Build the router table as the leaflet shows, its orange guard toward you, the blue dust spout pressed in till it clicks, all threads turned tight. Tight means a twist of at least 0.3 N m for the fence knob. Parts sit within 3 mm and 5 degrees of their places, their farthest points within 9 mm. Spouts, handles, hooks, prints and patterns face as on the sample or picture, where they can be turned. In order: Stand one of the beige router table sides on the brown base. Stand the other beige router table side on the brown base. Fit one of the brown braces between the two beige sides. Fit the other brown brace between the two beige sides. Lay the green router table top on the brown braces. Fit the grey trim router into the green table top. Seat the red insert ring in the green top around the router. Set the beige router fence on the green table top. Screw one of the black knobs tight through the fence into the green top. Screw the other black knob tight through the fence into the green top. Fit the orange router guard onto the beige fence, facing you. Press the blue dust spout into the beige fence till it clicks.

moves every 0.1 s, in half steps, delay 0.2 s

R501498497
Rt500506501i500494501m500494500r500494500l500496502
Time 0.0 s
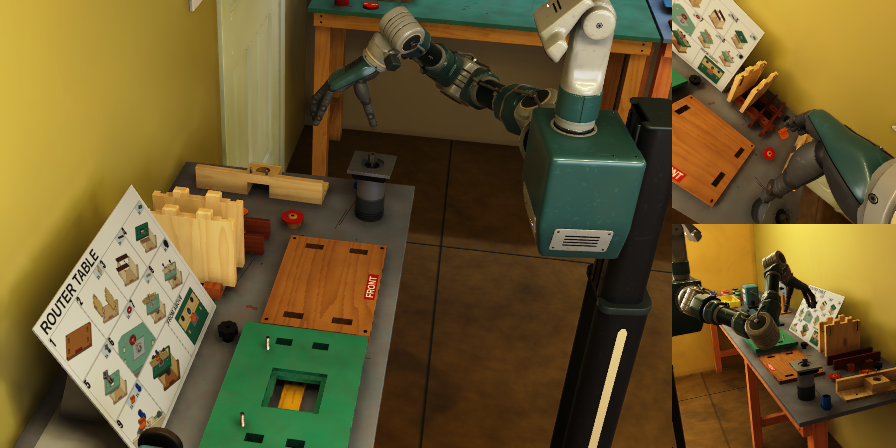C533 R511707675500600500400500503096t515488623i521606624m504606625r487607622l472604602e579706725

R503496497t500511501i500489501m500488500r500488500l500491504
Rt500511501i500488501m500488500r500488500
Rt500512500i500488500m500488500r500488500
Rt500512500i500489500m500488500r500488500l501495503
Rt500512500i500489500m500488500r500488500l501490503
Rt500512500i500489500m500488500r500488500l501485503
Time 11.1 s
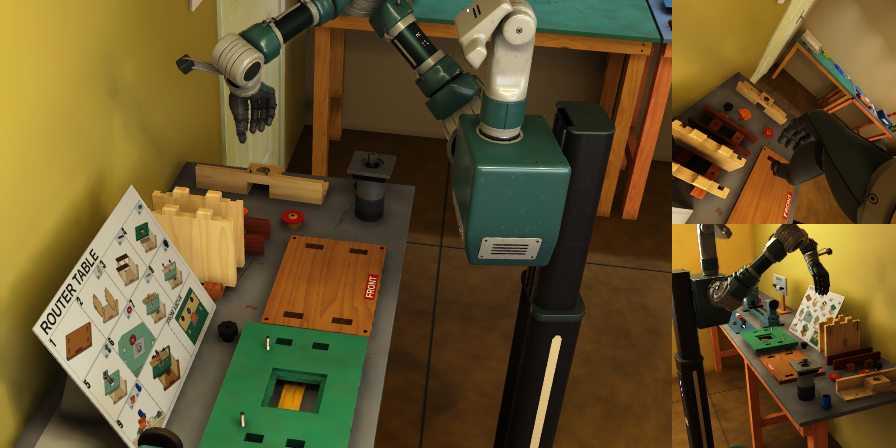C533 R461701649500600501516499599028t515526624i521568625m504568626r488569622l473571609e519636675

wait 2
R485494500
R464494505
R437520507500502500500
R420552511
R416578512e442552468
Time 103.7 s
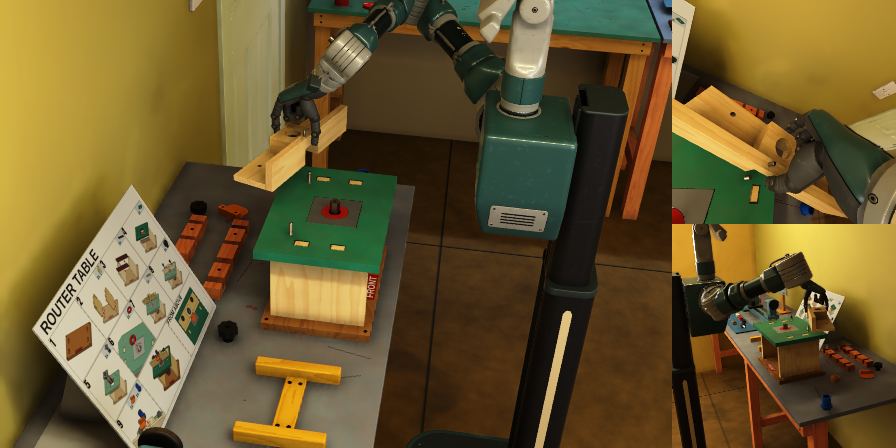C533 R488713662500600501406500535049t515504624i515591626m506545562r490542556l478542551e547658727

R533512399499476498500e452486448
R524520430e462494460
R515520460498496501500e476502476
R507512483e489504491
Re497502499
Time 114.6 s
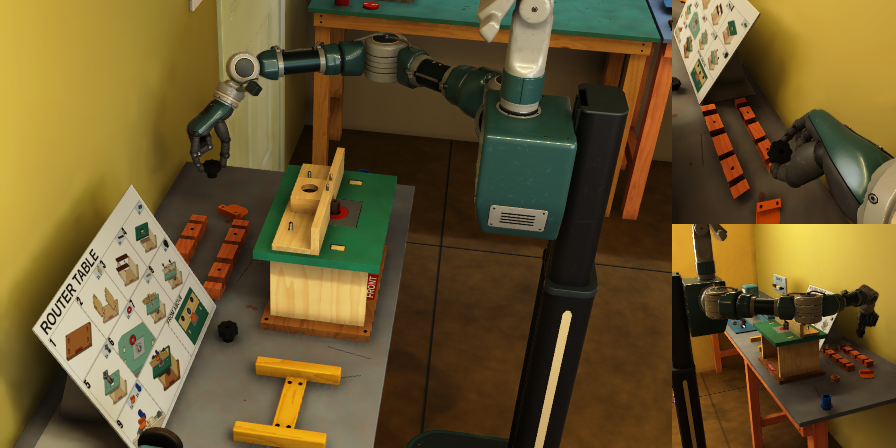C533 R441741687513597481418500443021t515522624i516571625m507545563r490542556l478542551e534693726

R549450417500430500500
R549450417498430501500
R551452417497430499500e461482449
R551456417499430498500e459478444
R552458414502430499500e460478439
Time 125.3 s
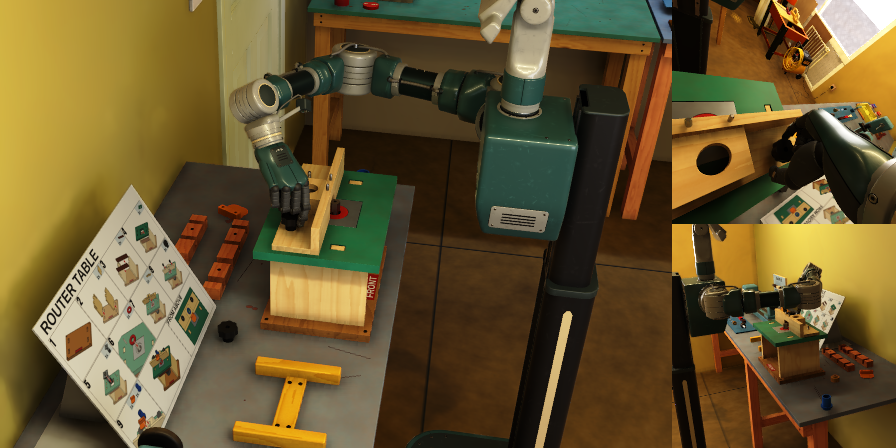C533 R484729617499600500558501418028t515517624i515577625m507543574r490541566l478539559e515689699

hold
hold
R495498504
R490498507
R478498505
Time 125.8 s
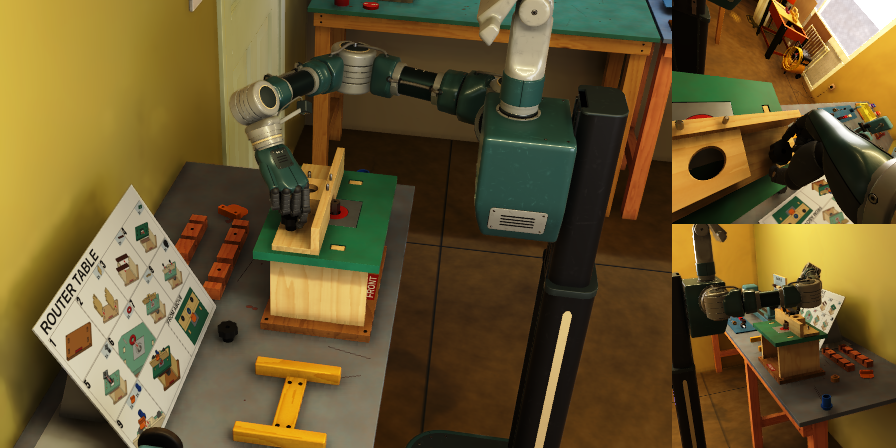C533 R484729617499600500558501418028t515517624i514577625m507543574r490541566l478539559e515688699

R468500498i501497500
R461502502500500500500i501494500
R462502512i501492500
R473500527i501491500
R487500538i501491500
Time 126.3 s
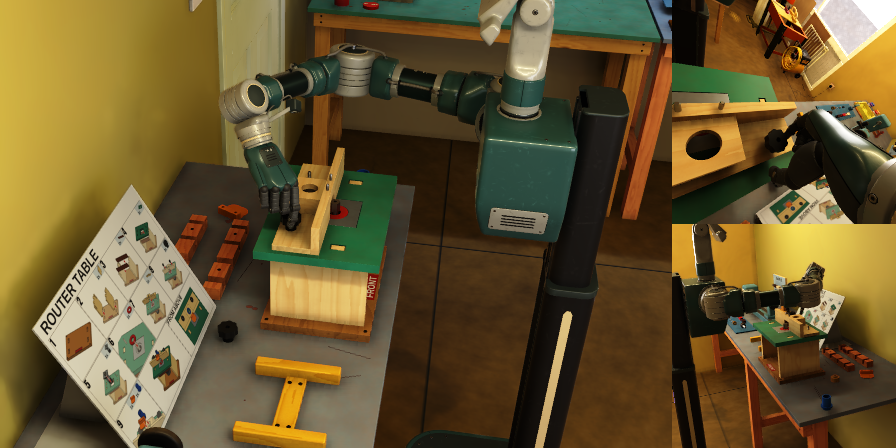C533 R477729618499600500558500418030t515517624i514582625m507543574r490541566l478539559e514689695

R504500545i502492500
R520500542e516498537
R537500532e520496542
R545500517i500502500
R547500496i499504500
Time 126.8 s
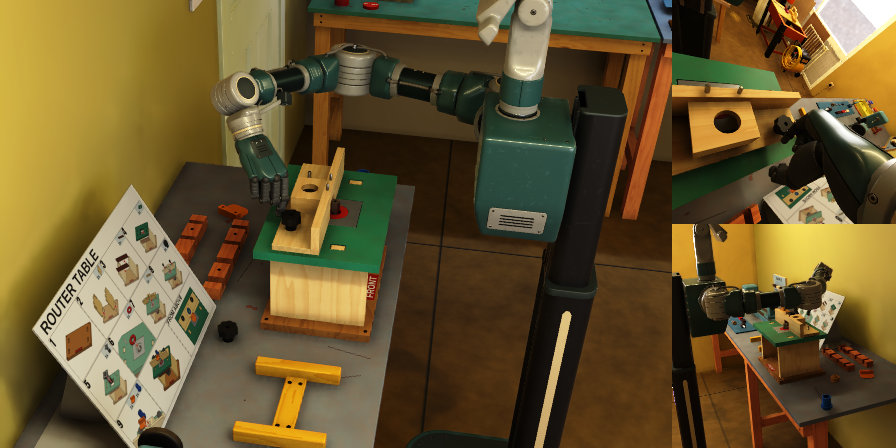C533 R476729628499600500557500418025t515517624i516571625m507543574r490541566l478539559e517689703

R541500477i499504500
R528500462i499503500
R513500454
R496500455
R478500459i499503500
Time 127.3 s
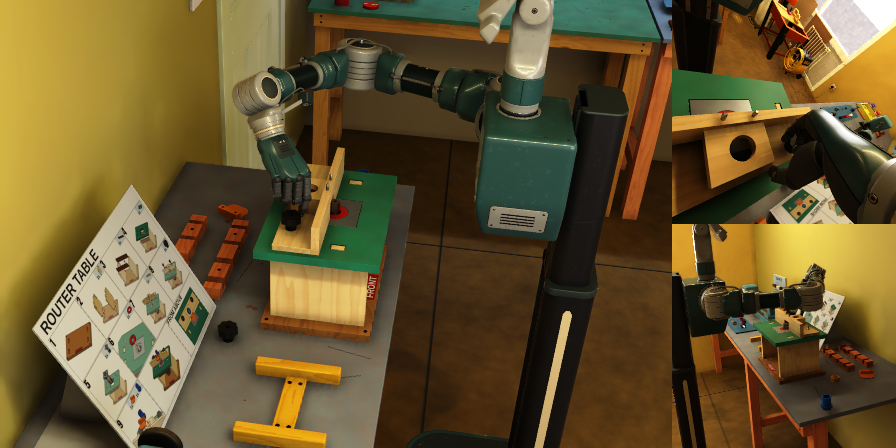C533 R486729625499600500558501418026t515517624i516574625m507543574r490541566l478539559e518690704

R463500470i499501500e484492463
R459500484
R459498503i499496499
R463498516i499494499
R474500529i500493499
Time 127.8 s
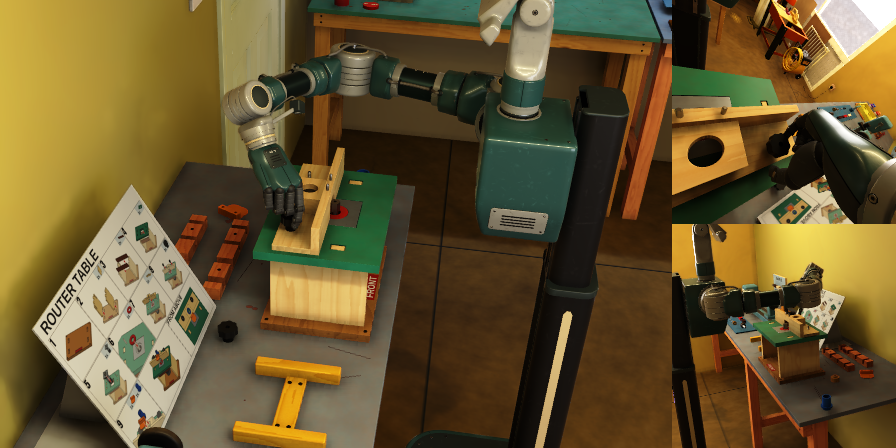C533 R479729617500600500558500419030t515517624i515581626m507543574r490541566l478539559e514689695

R487500538i501492500
R503500543
R520500544i502494500
R538500534e520498542
R548502518i501501500
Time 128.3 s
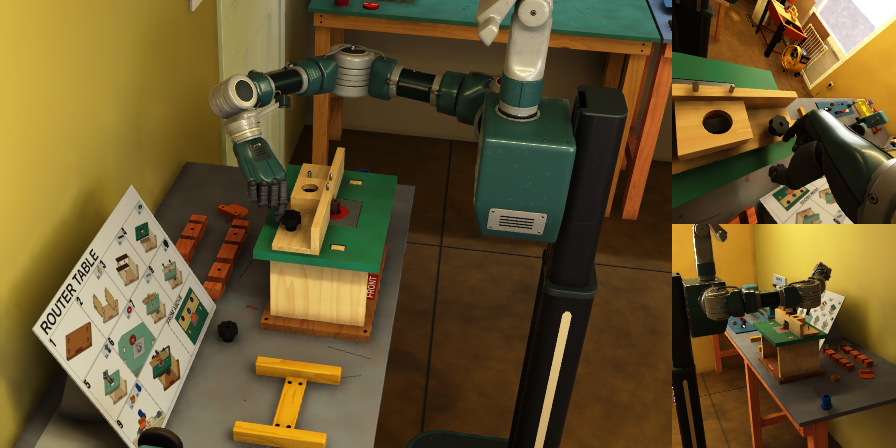C533 R475729625499600500557500418026t515517624i514573625m507543574r490541566l478539559e516690700

R547500496i500503500
R541502477i500504500
R528500462
R513500454
R496498455
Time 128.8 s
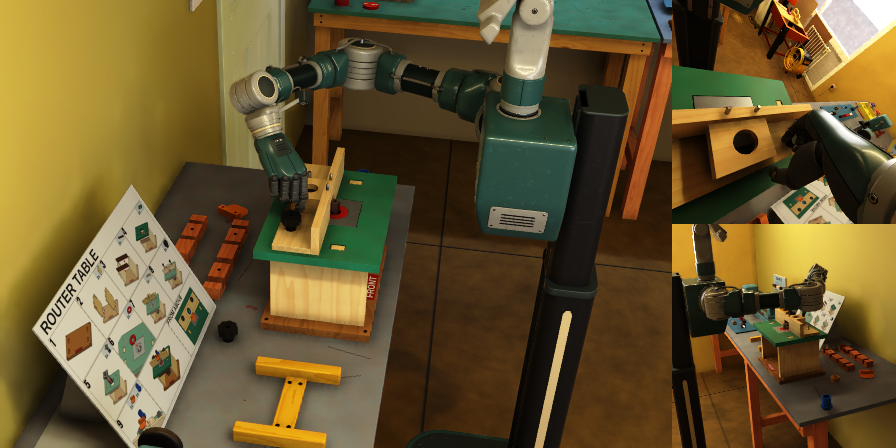C533 R485729625499600500558501418027t515517624i516575625m507543574r490541566l478539559e519690705

R482498457i499503501
R486500469i498501501e487494473
R498502480i498498500
hold
Ri500499500
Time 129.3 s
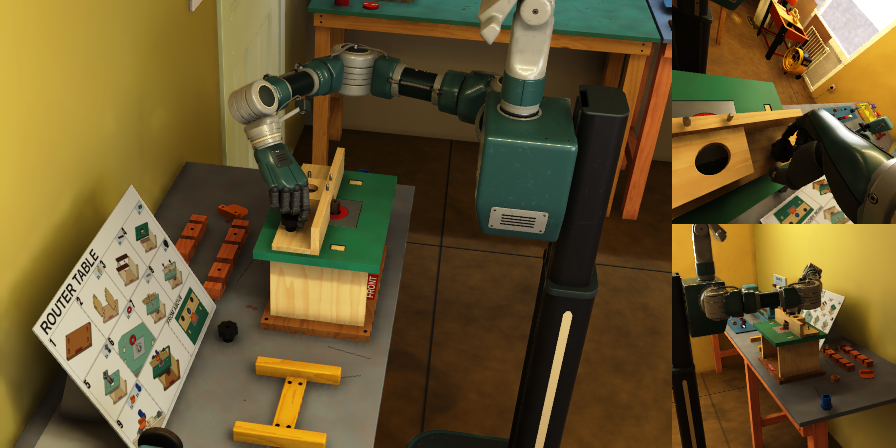C533 R484729617499600500558501418028t515517624i515578626m507543574r490541566l478539559e515689699

hold
hold
R496498501
R491498505
R480498502
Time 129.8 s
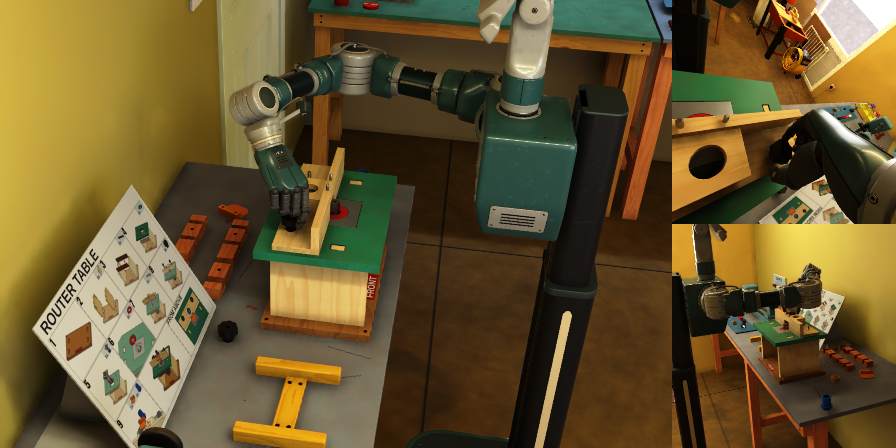C533 R484729617499600500558501418028t515517624i515577626m507543574r490541566l478539559e515689699

R469500495i501498499
R460500500500500500500i501495499
R462500512i501493499
R473500527i501492499
R487500538
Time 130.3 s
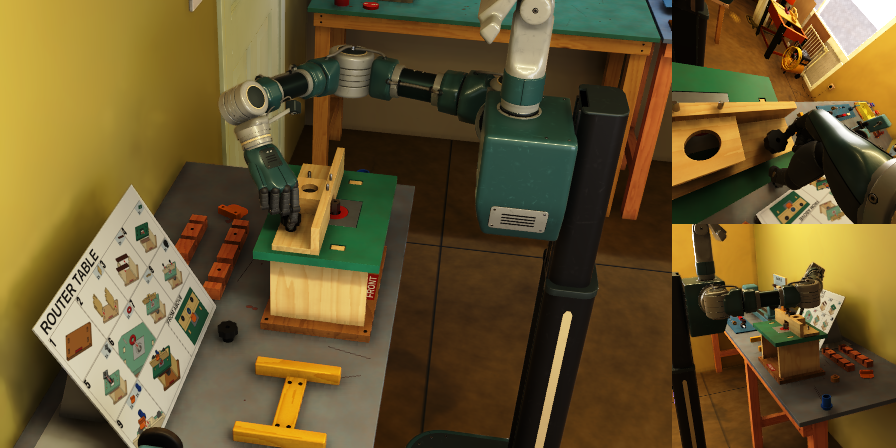C533 R476729618500600500558500418030t515517624i515580625m507543574r490541566l478539559e514690695

R503498543i501493500e514496531
R520498542
R537500532
R548502518i501501501
R547500496i500503501
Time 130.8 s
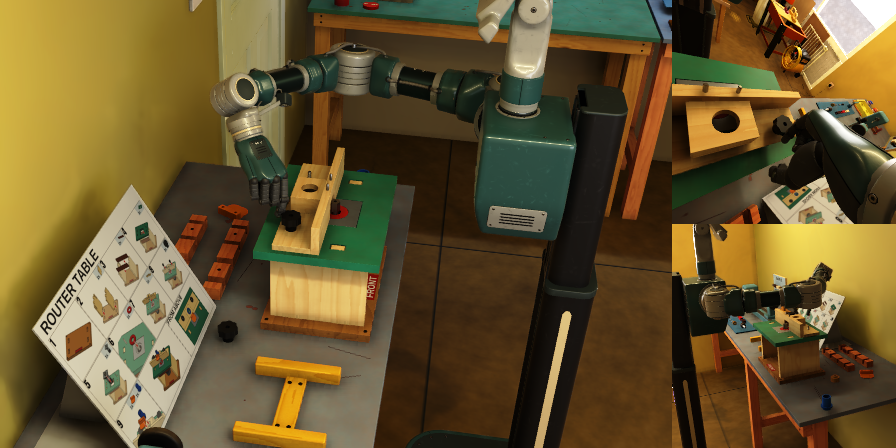C533 R476729627499600500557500418025t515517624i515571625m507543574r490541566l478539559e517689703

R541500477i500504500
R528500462i499503500
R513500454i499504500e488494476
R496500453
R482500457i498504500
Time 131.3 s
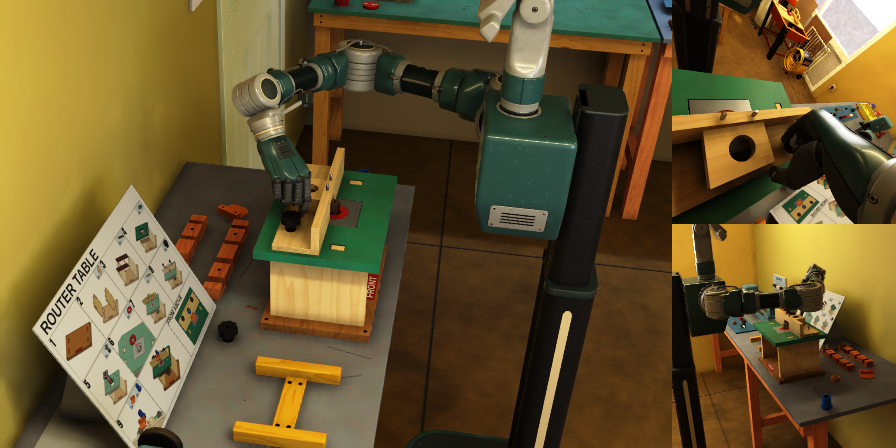C533 R486729624499600500558500418026t515517624i516573625m507543574r490541566l478539559e518690704

R485500467
R498502480
R508500491
Ri501499500
hold
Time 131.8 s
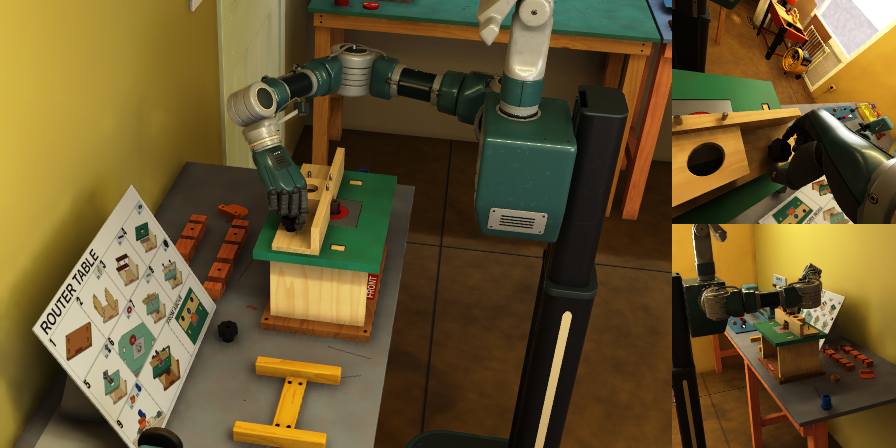C533 R484730616500600500558500418028t515517624i514578625m507543574r490541566l478539559e515689698

hold
R499498498500472500500i500499500
R502498499501442502500e479500448
R503500497503426501500
R503500497502430499500
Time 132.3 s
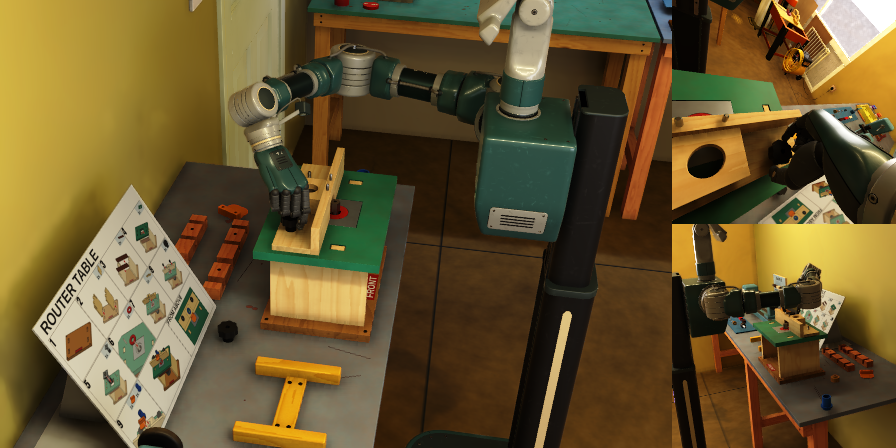C533 R484729617499600500567500426028t515517624i515577625m507543574r490541566l478539559e513690694

R502500499502454499500
R502498499
hold
hold
Rt500503500i500497500
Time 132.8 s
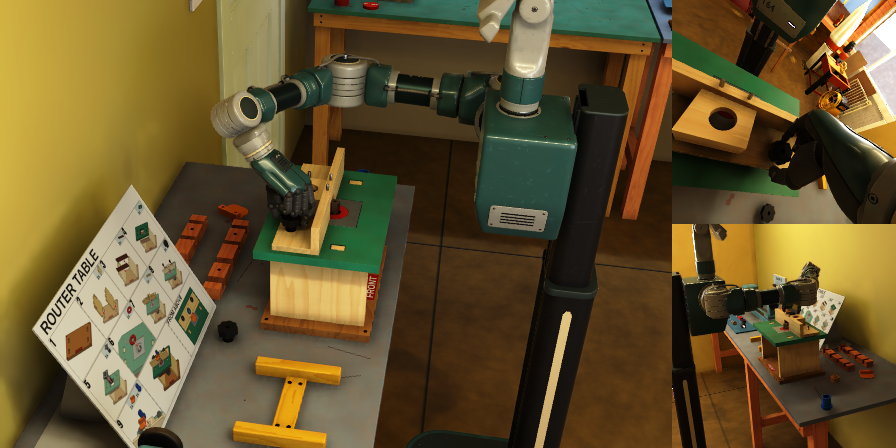C533 R484729617499600500591501458027t515517624i515576625m507543574r490541566l478539559e511690685

R504500499t500508500i500492500
Rt500512500i500488500
R502500499t500511500i500501500
Rt500507498i501491498
Rt502523492i504474491m500500498r500500498l501500498
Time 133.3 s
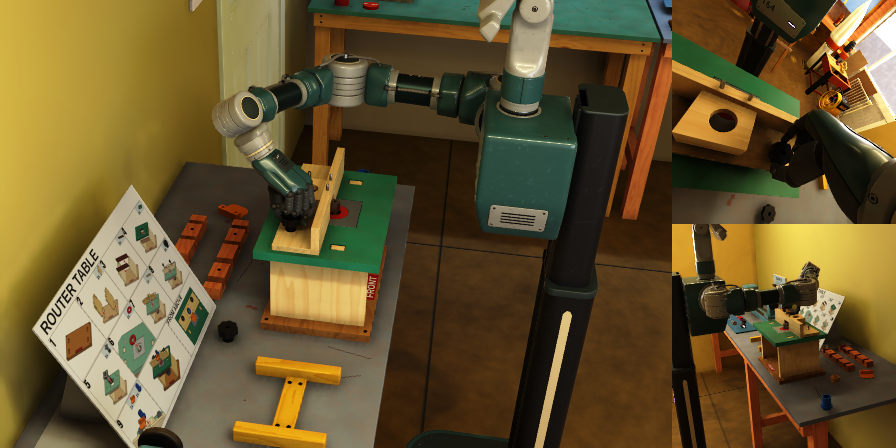C533 R485729617499600500591501458020t515522625i515572626m507543574r490541566l478539559e511690685

Rt504536484i506458482m500500497r500500497
Rt505541482i508456480m500500497l501500497
Rt505541482m500500497r500500497
Rt504534487i505463485m500500497r500500497l501500498
R501500496500504500500t502526491i505470490m500500497l500500498
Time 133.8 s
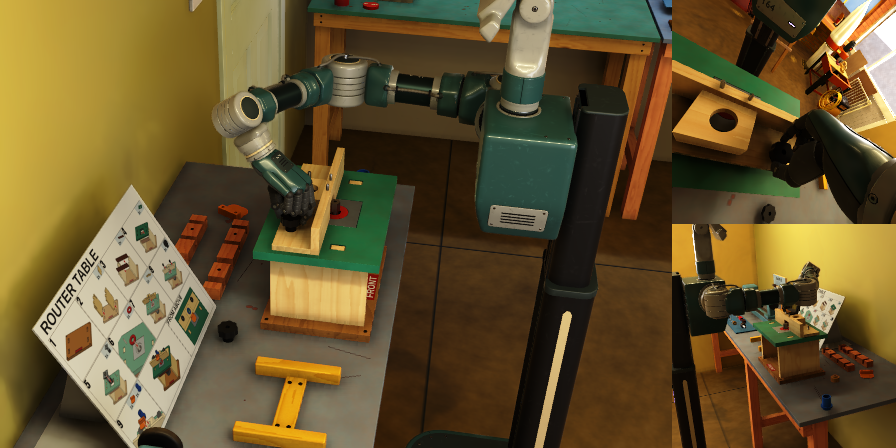C533 R484729617499600500591501458018t515525624i515572625m507543571r490541563l479539557e511690685

R501500496500528500500t501519495i504477494m500500497r500500497l500500498
R501500497500552500500t501523493i504474492m500500497l500500498
R502500499498566501500t500521494i502476493m500500497r500501497l500501498e519496561
R502500499498570501500t502526492i503472491m500500497l500501498
R501500497498570501500t503530490i505468489m500501498r500501498
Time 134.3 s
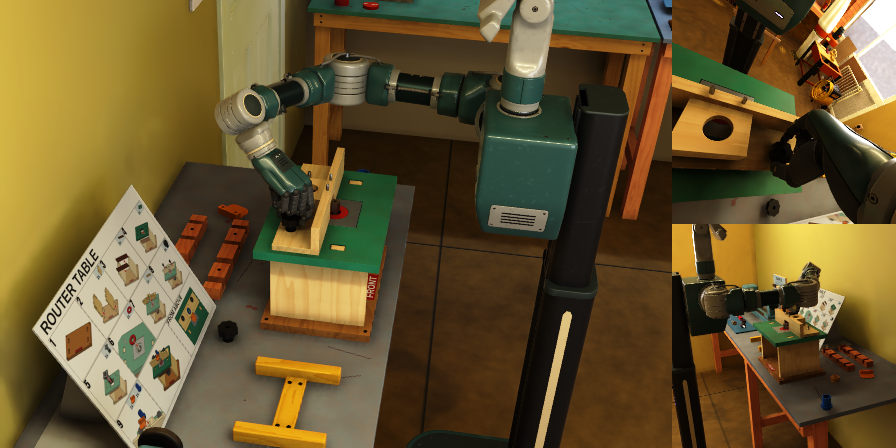C533 R485729617499600501575501433019t515524624i515572625m507543566r490541559l479540553e513690693

R501500497500570500500t504534487i506464486m500501498r500501498l500501499e527492559
R501500497500570500500t505538485i505460483m500501499l500501499
R501498497500570500500t508541481i503457479m500501499r499501499l500501499e528476550
R499500498498570501500r499501499
R499500498498570501500
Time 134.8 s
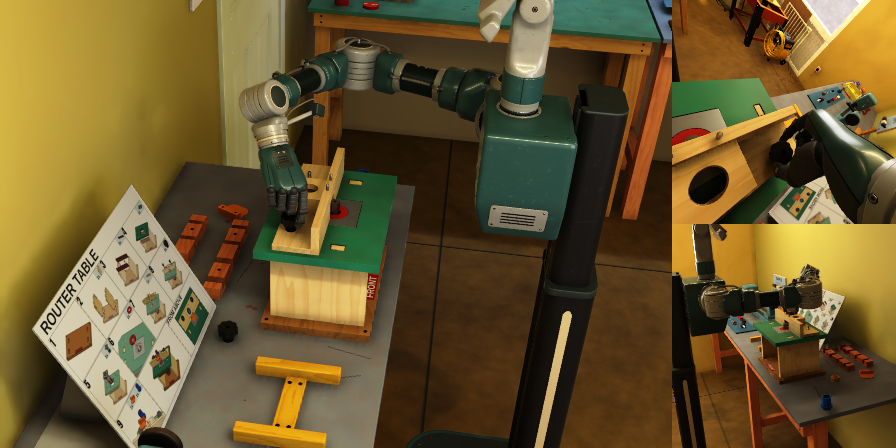C533 R485729617499600501528501404018t512524624i517571625m507544563r490542556l478541551e520687707

R501500497500570500500t508540482e524458528
R501500497500568500500
R501500497500568500500
R499500498500570500500
R499500498500570500500e510444491
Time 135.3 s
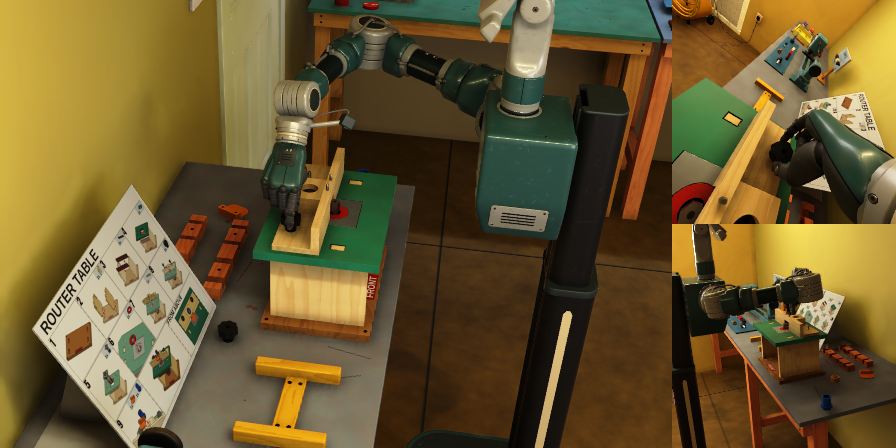C533 R485730617500600500469500405018t514525624i517572625m507545563r489543556l478542551e526676714

R499500498500570500500
R499500498500572500500t510540482
R498500501500570500500
R496500501500554500500
R498500501502538499500t515540482
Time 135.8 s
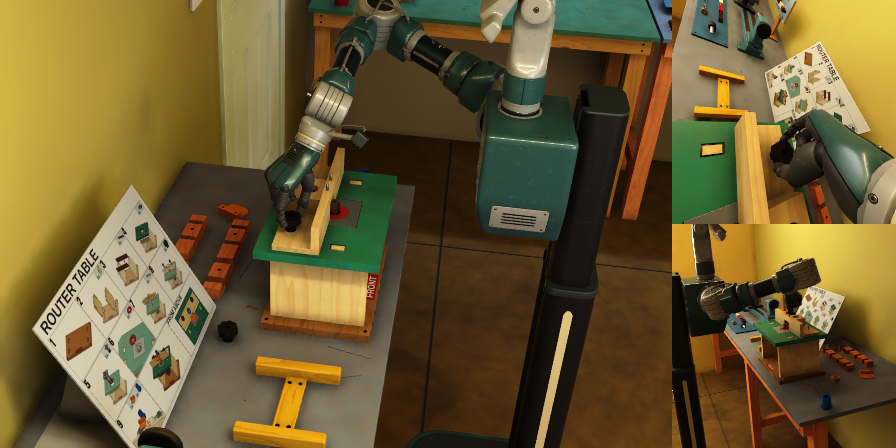C533 R485729616499600499420499440018t510526623i518571625m507545563r489543556l478542551e526666710

R498500501503530501500
R498500501503526501500t517540481i504458480e493486479
R501500497500498500500
Rt518541481
hold
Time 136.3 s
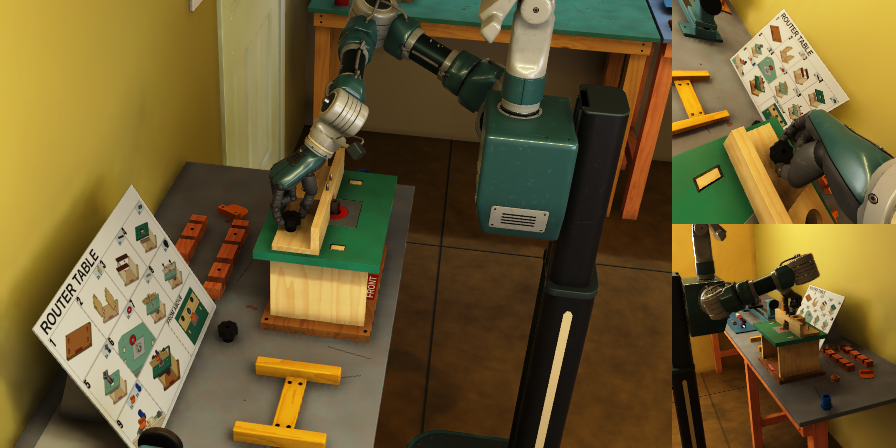C533 R485729616499600499408498460017t508526623i518571625m507545563r489543556l478542551e525663706

Rt518541481i505458481
hold
Rt516536485i504462484
Rt507516496i500483496
R502498499t499500500i500501500
Rt500499500
R502498499t501499500i500502500
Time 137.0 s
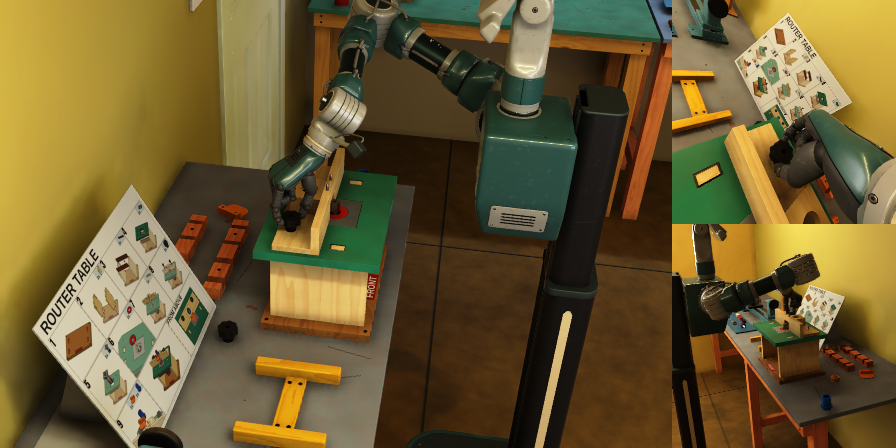C533 R485729616499600499410499457019t509524624i517571625m507545563r489543556l478542551e525664707

Rt501498500i500501500
Rt501496500i500504500m500500501r500500501
R503488497t504492500i499506500m500499505r500499502l500499501
R503474497t504494501i498506500m500498507r500498506l501498505
R501464497t504497501i498502500m500498508r500499504l501499504
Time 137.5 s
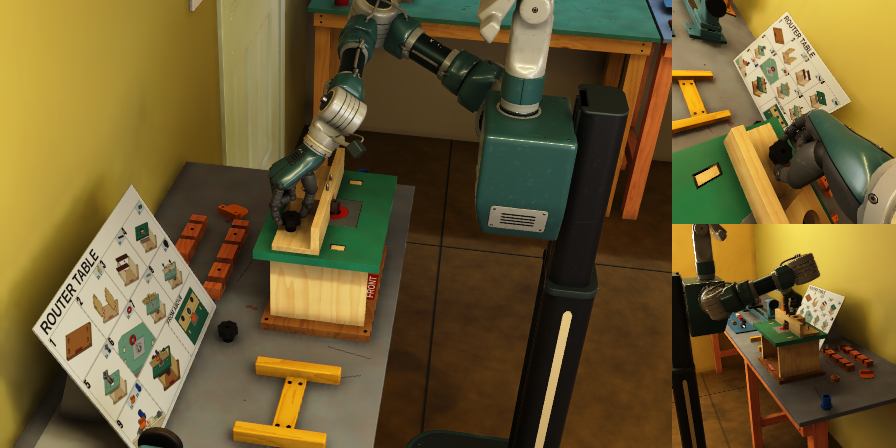C533 R485729616499600499409499458025t510521624i517576626m507545563r490542556l478542551e525663707

R501466497t502500501i499498500m500500506r500499507l500500504
R501478497t502501500i500496500m500501504l500499504
R501492497t501501500i500497500r500499504l501499504
hold
hold
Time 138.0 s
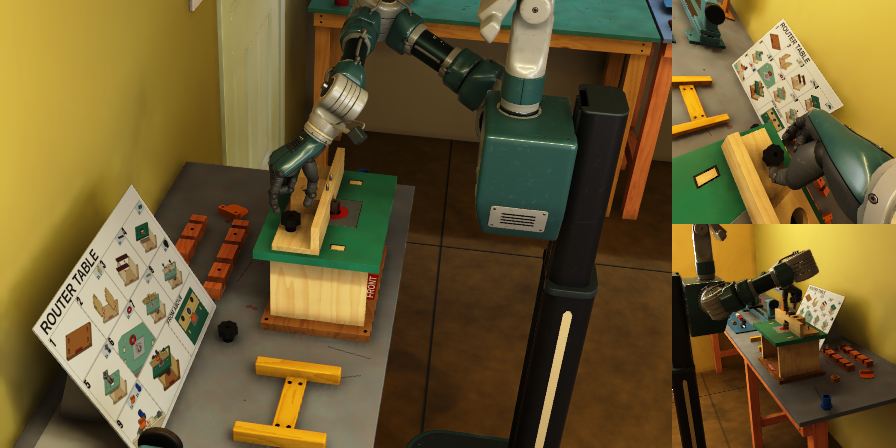C533 R485722616499600499409499458029t515516625i515577626m507544573r490540565l478539558e526661707

hold
hold
R503500497m500500501
hold
R503500497
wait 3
R501494497
R501484497e500484500
R501470497e498470501
R503458497e498458501
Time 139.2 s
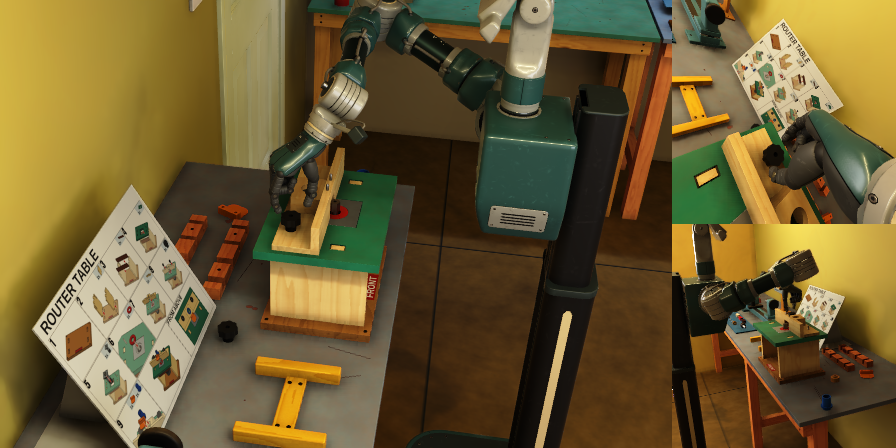C533 R485722616499600499409499458029t515517625i515577626m507544574r490540566l479539559e527659707

R503448497e500454500
R501442497e503450501
R501444497e503450501
R501450497e500454500
R501452497e500454500
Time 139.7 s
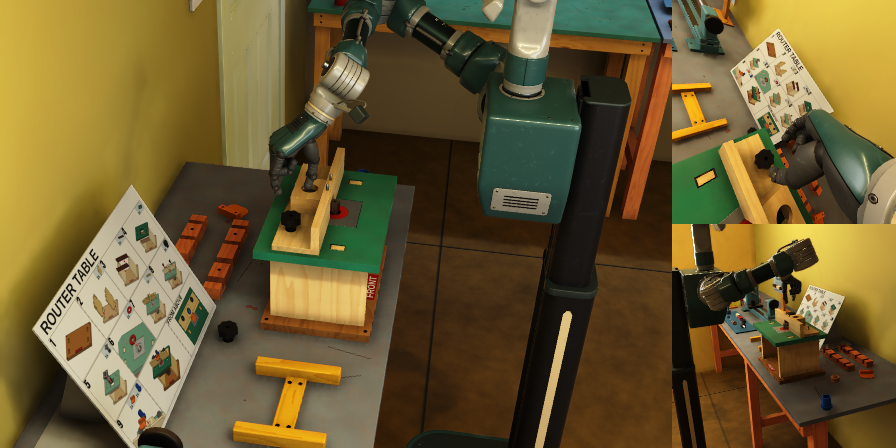C533 R485709616499600499409499458029t515517625i515577626m507544574r490540566l479539559e527647707

R501454497e500456500
R501454497e500458500
R503456497e500460500
R503458497e500460500
R503460497e498462501
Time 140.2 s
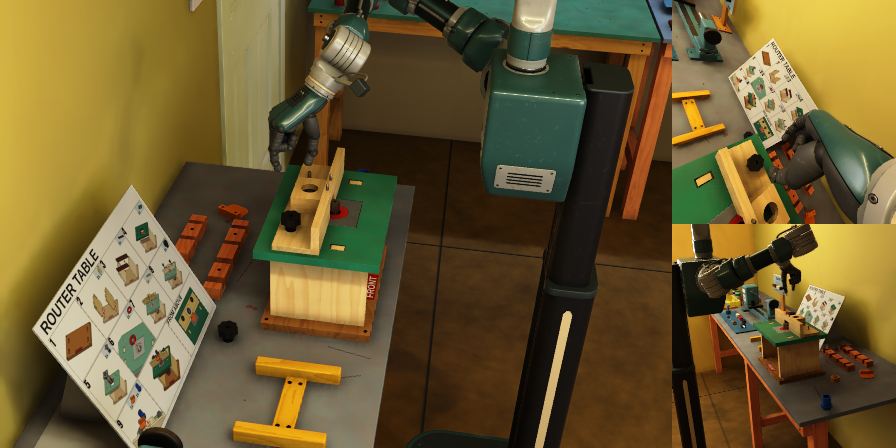C533 R485697616499600499409499458029t515517625i515577626m507544574r490540566l479539559e527635707

R501456497e498458501
R501454497e500456500
R501458497e500458500
R503470497e496464499
R503484497e496480499
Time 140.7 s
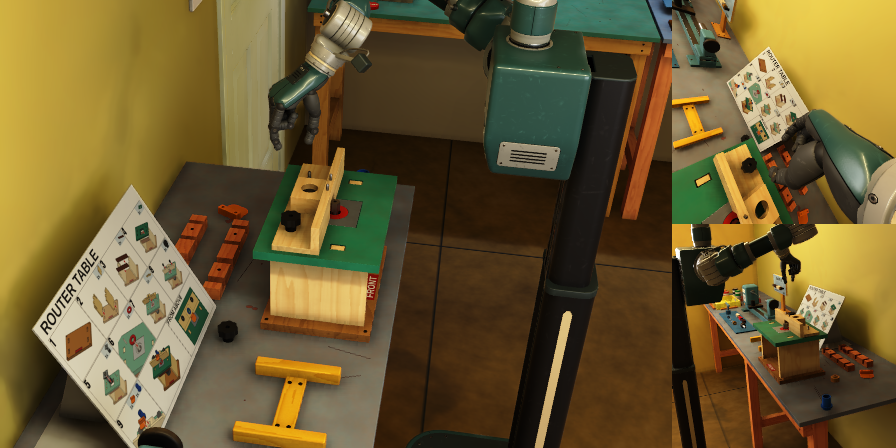C533 R485685616499600499409499458029t515517625i515577626m507544574r490540566l479539559e527624707

Re498494501
hold
R501498497
hold
hold
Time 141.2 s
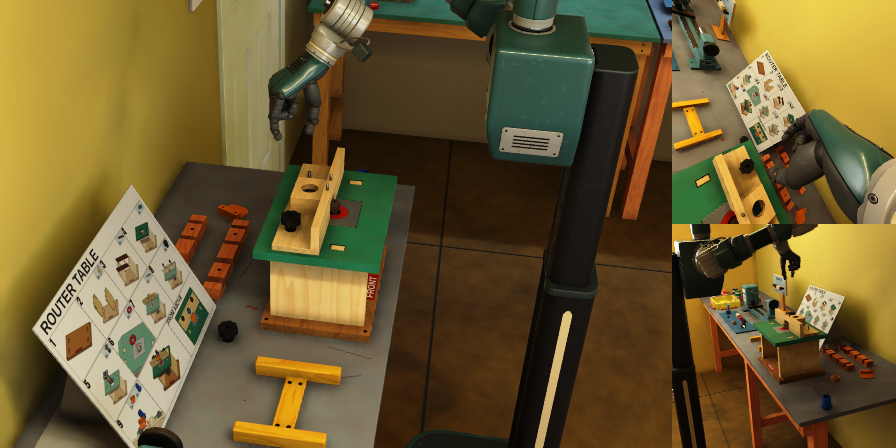C533 R485683616499600499409499458029t515517625i515577626m507544574r490540566l479539559e526621707

B501504504
B504513514
B508527528
B511541541
B513552551
B514559558
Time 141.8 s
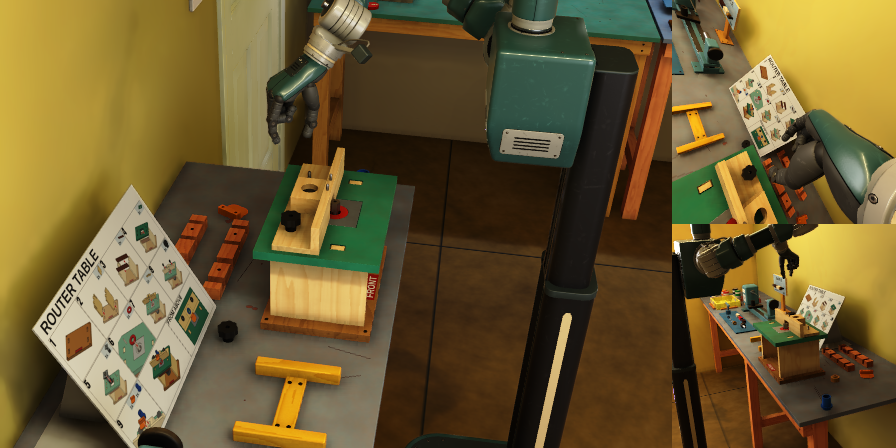C533 R483683605499600498411498454029t515517625i515577626m507544574r490540566l479539559e516621692

B515561561
B514559559
B513554554
B511545546
B509534535
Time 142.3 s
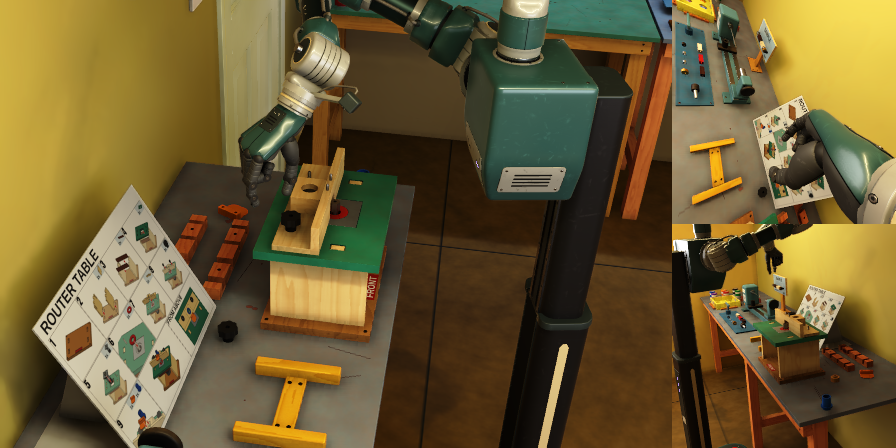C533 R477683551499600499423499437029t515517625i515577626m507544574r490540566l479539559e493621646

B505521521
hold
hold
hold
hold
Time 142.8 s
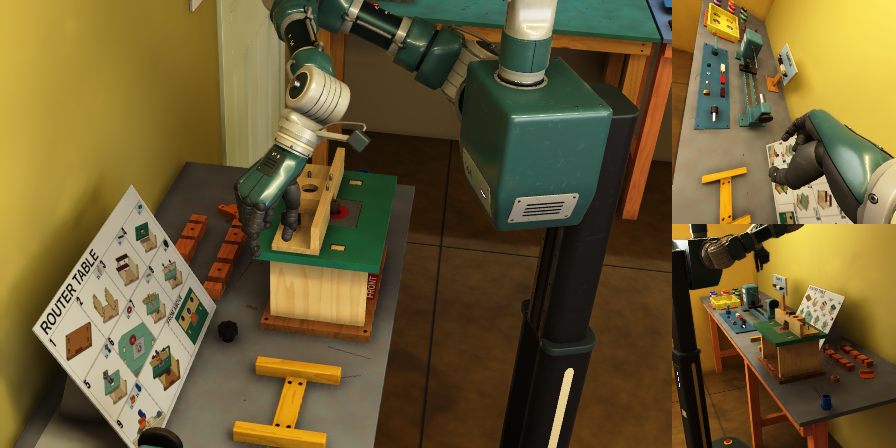C533 R479683528499600499429499430029t515517625i515577626m507544574r490540566l479539559e488621629

hold
hold
hold
hold
hold
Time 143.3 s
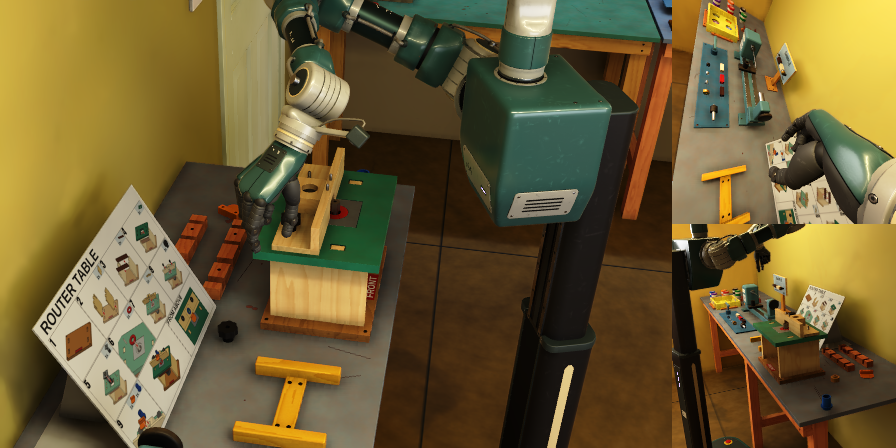C533 R479683529500600499428499430029t515517625i515577626m507544574r490540566l479539559e487621629

hold
R497510516500498500500
R489524537500492500500
R478550562502476499500
R472572576502460499500
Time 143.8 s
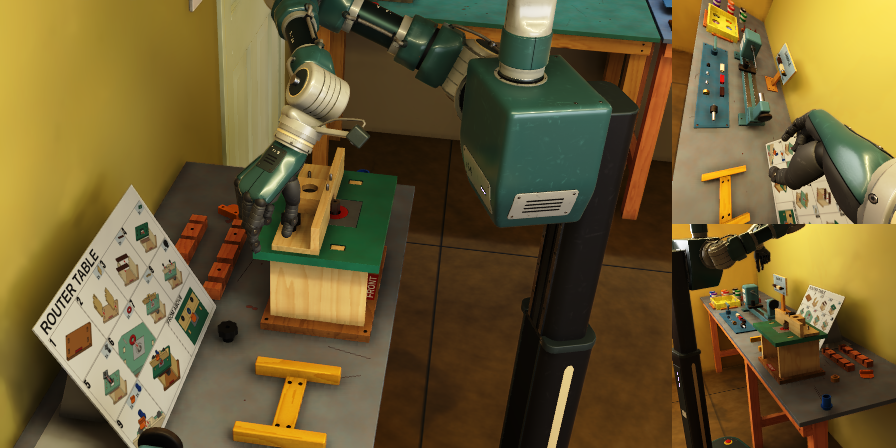C533 R478686533500600499430499429029t515517625i515577626m507544574r490540566l479539559e488624633

R471588581502448499500e519566593
R474588576500440500500e523560581
R475584567500438500500
R476582562501440502500
R476584562503440501500e515592541
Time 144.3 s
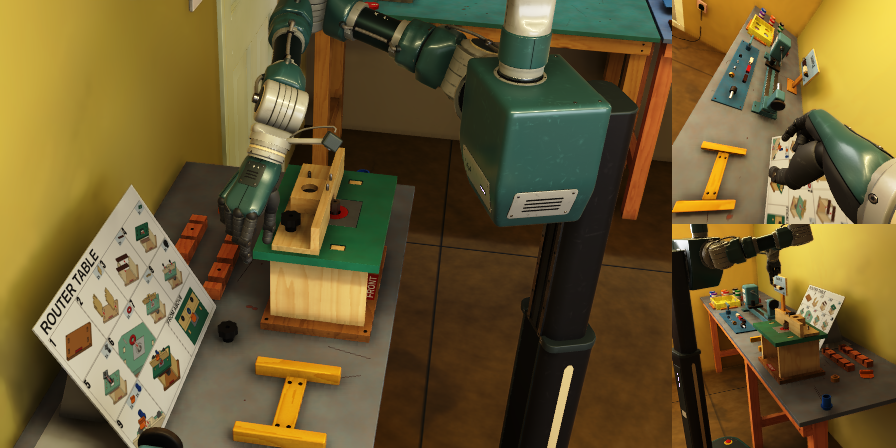C533 R471704551501600500463500407029t515517625i515577626m507544574r490540566l479539559e492639654

R475588567503438501500e517610534
R475596573503434501500e514604519
R473600574501432504500e506578500
R474602571501430504500
R476602569501428502500
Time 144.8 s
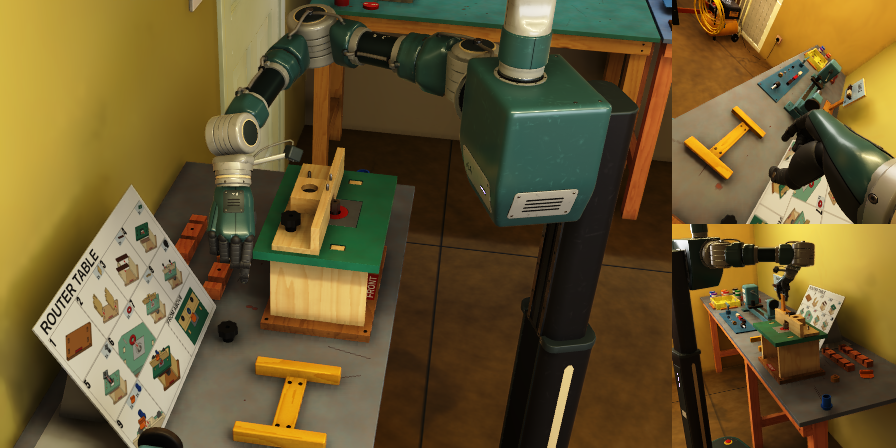C533 R464727569500600502516502401029t515517625i515577626m507544574r490540566l479539559e496662660

R476604569503428501500
R475604567501430504500e482548451
R478606564501434504500e482546445
R480606557501444504500e483546440
R485598547503456501500e490550442
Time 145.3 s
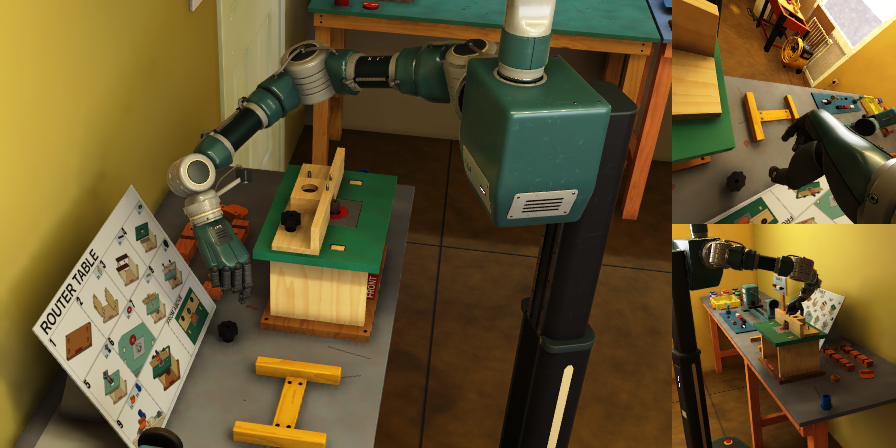C533 R458754587498600502570503429029t515517625i515577626m507544574r490540566l479539559e493675650

R489578533503474501500e496544453
R495554516501488502500e500532468
R499526504
hold
hold
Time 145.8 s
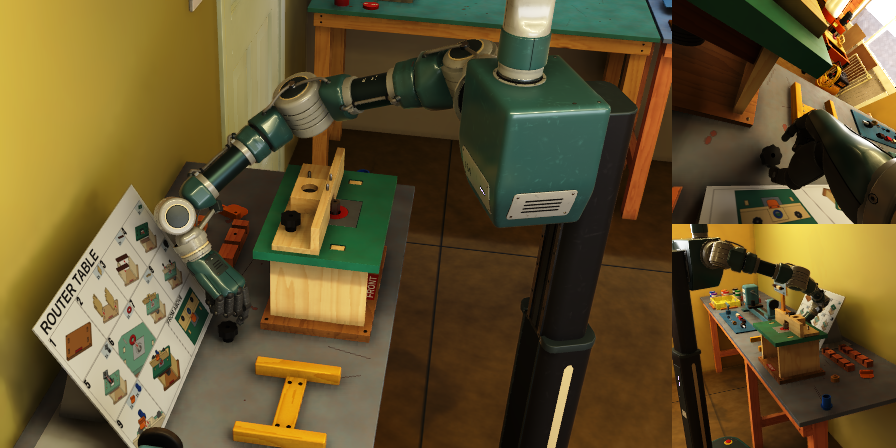C533 R454774596497600502586503450029t515517625i515577626m507544574r490540566l479539559e492685641

hold
hold
R502498499
R500496500
hold
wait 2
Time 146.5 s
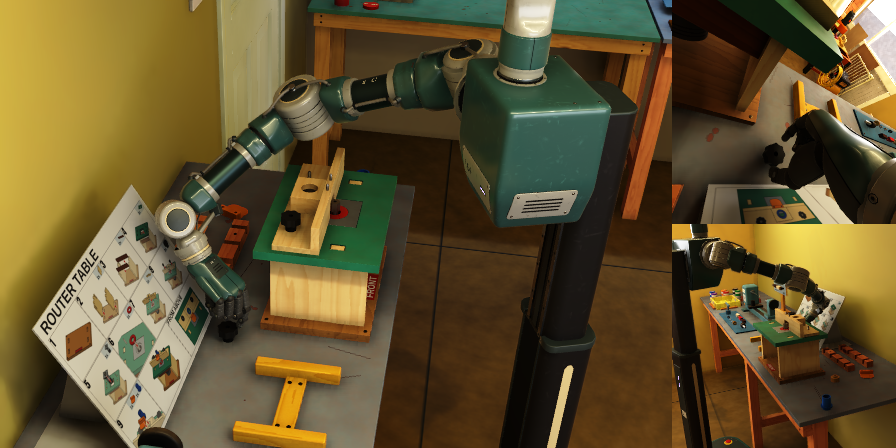C533 R454774597497600502586504450029t515517625i515577626m507544574r490540566l479539559e492684641

R503512497
R505526494501498502500
R505534494
R503528497
R502516499
hold
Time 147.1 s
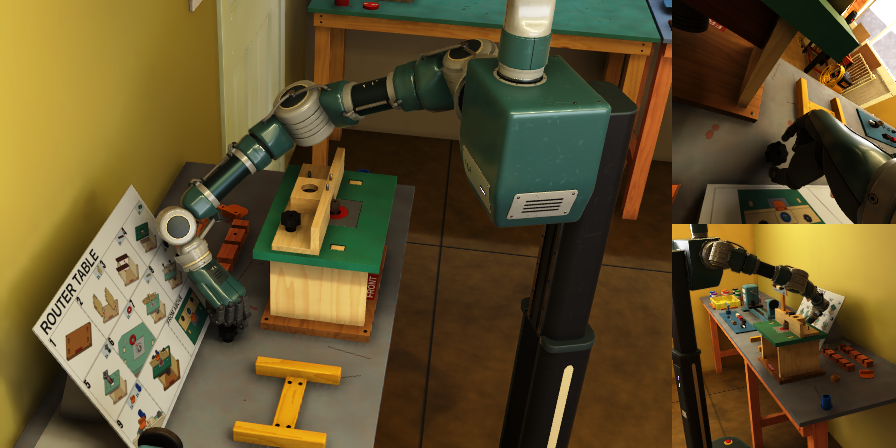C533 R454780596496600502587505451029t515517625i515577626m507544574r490540566l479539559e492688638

hold
hold
Rt500506500i499494500
Rt500511500i499489500
Rt500512500i500488500
Rt500501499i501496499
